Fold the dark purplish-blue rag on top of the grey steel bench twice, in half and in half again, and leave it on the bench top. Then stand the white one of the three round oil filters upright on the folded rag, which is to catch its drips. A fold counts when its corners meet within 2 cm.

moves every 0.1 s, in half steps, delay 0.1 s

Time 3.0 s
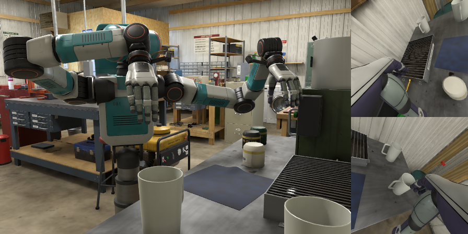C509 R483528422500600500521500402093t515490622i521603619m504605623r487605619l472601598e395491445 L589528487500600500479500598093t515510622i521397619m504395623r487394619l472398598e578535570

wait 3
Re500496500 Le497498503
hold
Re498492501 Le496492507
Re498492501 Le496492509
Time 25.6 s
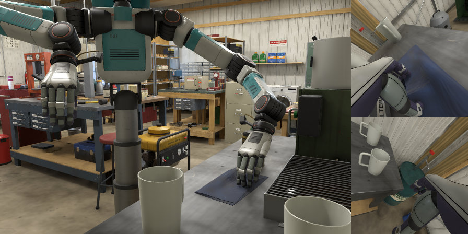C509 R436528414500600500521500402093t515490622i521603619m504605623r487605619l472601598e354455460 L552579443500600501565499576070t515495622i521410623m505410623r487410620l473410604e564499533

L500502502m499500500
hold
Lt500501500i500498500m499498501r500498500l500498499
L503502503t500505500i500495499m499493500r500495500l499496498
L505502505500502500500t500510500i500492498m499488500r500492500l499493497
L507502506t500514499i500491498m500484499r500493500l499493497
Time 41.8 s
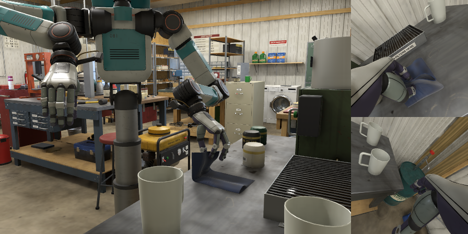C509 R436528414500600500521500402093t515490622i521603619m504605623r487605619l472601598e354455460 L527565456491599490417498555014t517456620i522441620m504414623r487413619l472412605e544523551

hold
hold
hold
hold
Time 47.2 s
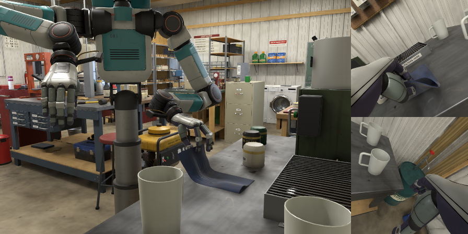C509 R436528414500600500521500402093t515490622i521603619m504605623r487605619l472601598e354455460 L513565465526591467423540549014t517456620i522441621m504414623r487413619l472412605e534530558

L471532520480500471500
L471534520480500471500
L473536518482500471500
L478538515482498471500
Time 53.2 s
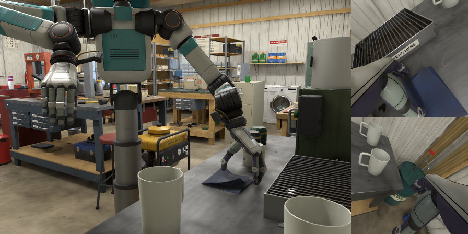C509 R436528414500600500521500402093t515490622i521603619m504605623r487605619l472601598e354455460 L547576443474597501419478555090t515505622i521401620m504400623r487399620l472402600e548519539

hold
L502496500
L507484497
L511470496500500498500
L512458509500500492500
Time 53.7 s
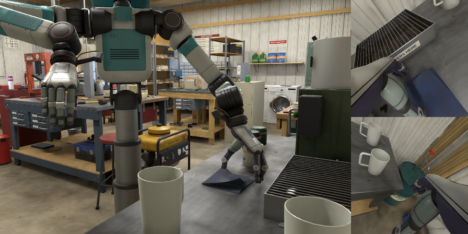C509 R436528414500600500521500402093t515490622i521603619m504605623r487605619l472601598e354455460 L548572443475597501419478555091t515506622i521400620m504399623r487398620l472401600e549518539

L513450526498498483500
R500498502 L512442544498498473500
L513438558499498467500
L521448570498498473500
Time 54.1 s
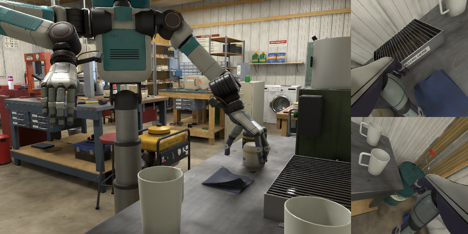C509 R436528414500600500521500402093t515490622i521603619m504605623r487605619l472601598e354455460 L552560451493600500416494554091t515506622i521400620m504399623r487398620l472401600e554515546

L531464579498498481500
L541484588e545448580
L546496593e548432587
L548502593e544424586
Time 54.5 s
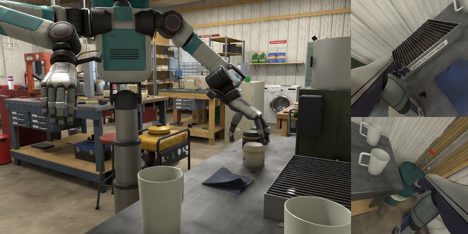C509 R436528414500600500521500402093t515490622i521603619m504605623r487605619l472601598e354455460 L560556470501600499415502553091t515506622i521400620m504399623r487398620l472401600e564504563

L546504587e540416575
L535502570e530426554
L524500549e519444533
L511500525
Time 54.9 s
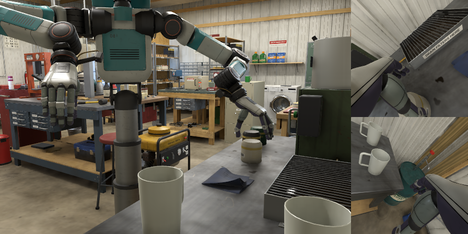C509 R436528414500600500521500402093t515490622i521603619m504605623r487605619l472601598e354455460 L568556485501600499415502553091t515506622i521400620m504399623r487398620l472401600e570488576

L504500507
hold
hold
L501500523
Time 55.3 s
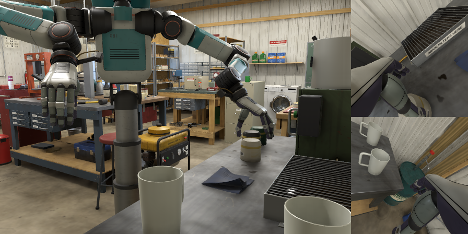C509 R436528414500600500521500402093t515490622i521603619m504605623r487605619l472601598e354455460 L568556486501600499415502553091t515506622i521400620m504399623r487398620l472401600e571487577

L502502546
L501506558
L501514556
L502534535e493498521
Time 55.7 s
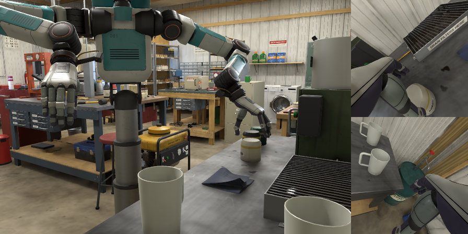C509 R436528414500600500521500402093t515490622i521603619m504605623r487605619l472601598e354455460 L569558497501600499415502553091t515506622i521400620m504399623r487398620l472401600e571479584

L501552513
L502552500
L500544500
L500526502
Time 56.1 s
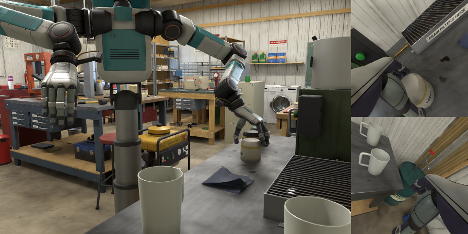C509 R436528414500600500521500402093t515490622i521603619m504605623r487605619l472601598e354455460 L569569499501600499415501553091t515506622i521400620m504399623r487398620l472401600e568486585

hold
hold
hold
Lt500497500i500503501m500504500r500503500l500502501
Lt500493500i500506502m500508500r500507500l500505502
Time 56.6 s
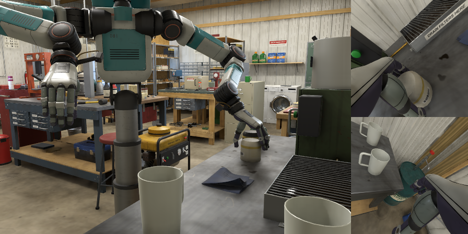C509 R436528414500600500521500402093t515490622i521603619m504605623r487605619l472601598e354455460 L569570499501600499415502553090t515505622i521400620m504400623r487399620l472402600e567487585

Lt500490500i500509502m500511500r500509500l500508503
Lt500489500i500499500m500511500r500510500l500507503
Lt500490500i500496499m500505500r500510500l500503502
Lt500502500m500505500r500504500l500503501
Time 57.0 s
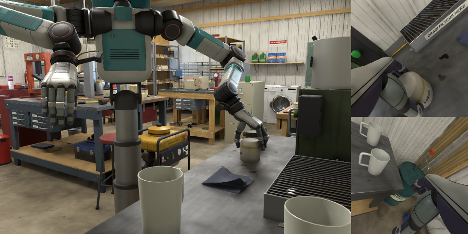C509 R436528414500600500521500402093t515490622i521603619m504605623r487605619l472601598e354455460 L569570499501600499415501553074t515496622i521403621m504411623r487411620l472410604e568487585

Lt500492500i500506501m500503500
Lt501480499i500514503m500507500
Lt501469496i500518502m500508499
Li499513502m500510499
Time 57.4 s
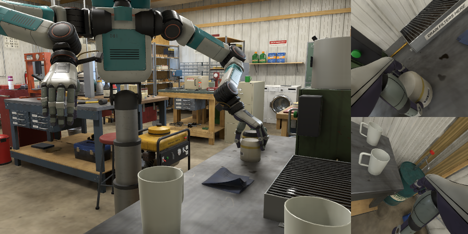C509 R436528414500600500521500402093t515490622i521603619m504605623r487605619l472601598e354455460 L569570499501600499415502553070t515494622i521408622m504412623r487412620l472412604e568487585

Lt502467494i499516501m500514498r500503500l501502501
Li499514501r500505500l501504502
hold
Li500512501
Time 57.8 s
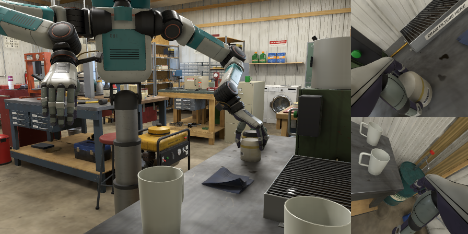C509 R436528414500600500521500402093t515490622i521603619m504605623r487605619l472601598e354455460 L569570499501600499415501553067t514494622i521411623m504412623r487416620l473415605e568487585

Lt503469495i500510501
L500488502t503472496i499509501m500512499
L500468502t502474496i499508501e514470493
L496450491t501476497i499507501m500511499e519464488
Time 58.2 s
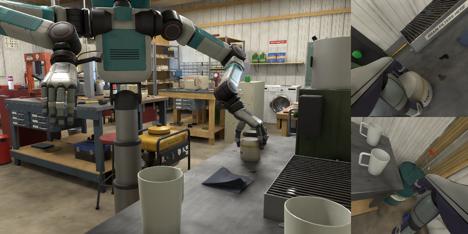C509 R436528414500600500521500402093t515490622i521603619m504605623r487605619l472601598e354455460 L569567499501600499415501553068t516494623i521410622m504413623r487417620l473416606e569484585

L487442478t501478497i500507501m501510499e517474481
L477454460t501479497m501509499e499520479
L467476441t500479497e476576472
L457494428
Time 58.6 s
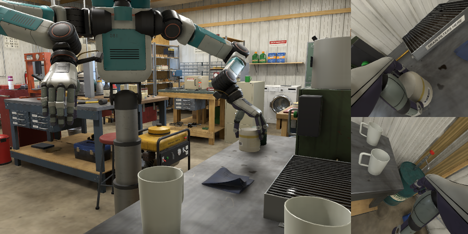C509 R436528414500600500521500402093t515490622i521603619m504605623r487605619l472601598e354455460 L564558491501600499415501553069t516495623i521408622m504412623r487417620l473416606e569488580

L453500419
L449498412
L447498410
L447496410
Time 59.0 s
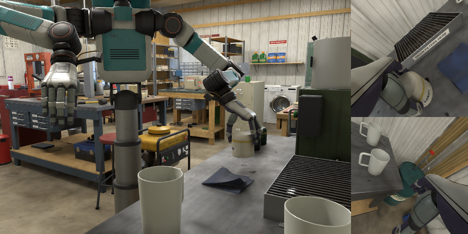C509 R436528414500600500521500402093t515490622i521603619m504605623r487605619l472601598e354455460 L553559472501600500415501553069t515495623i521408622m504412623r487417620l473416606e560508564

L447498412
L448498414
L451498419
L459500429
